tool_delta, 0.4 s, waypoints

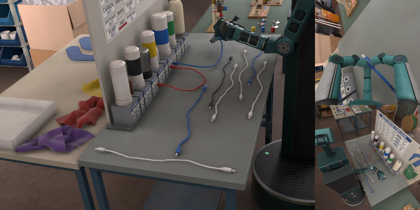R 235 794 2013, -14 69 72, 8 73 -68, 9, tips 0 -9 132, 13 7 136, -13 7 136. Base. Camera 850, -6 50 86, 99 12 0

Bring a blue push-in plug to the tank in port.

R449496503515464471491t500501501i481493484m519493483
